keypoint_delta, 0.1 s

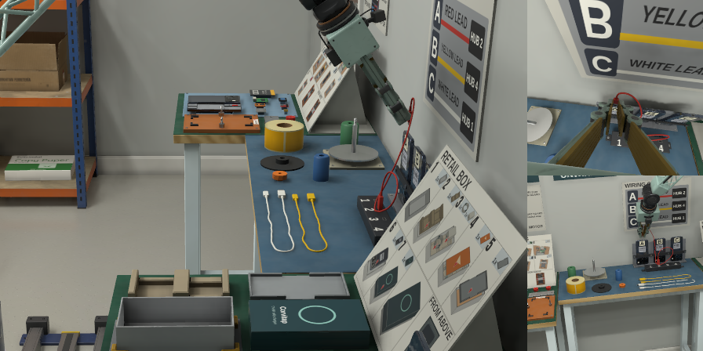R 306 516 1809, 58 81 6, 6 3 -100, 11. Camera 738, 1 35 94, 100 -2 0

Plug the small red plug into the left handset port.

R500504500501499489499498511
